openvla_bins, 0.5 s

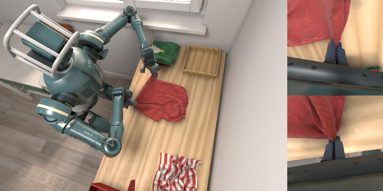R -87 57 1114, 24 36 90, -30 91 -28, 3. L 71 -143 1148, 23 53 81, -63 -56 54, 4. Base. Camera 1045, -14 -42 -89

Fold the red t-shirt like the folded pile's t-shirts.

126 123 118 129 128 133 4 122 123 86 152 110 143 6 128 128 128
